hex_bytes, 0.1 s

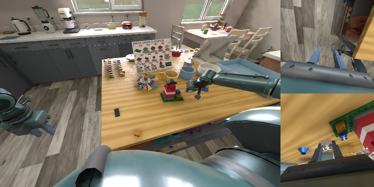R 352 454 506, 5 86 50, -99 0 11, 31. L -409 408 181, -1 100 0, 98 1 18, 41. Base. Head -20 44. Camera 1339, 0 69 72, 100 0 0

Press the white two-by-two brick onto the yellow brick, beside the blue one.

8038AB8127AC80376EFFC8008008008008008009F7800800800800800
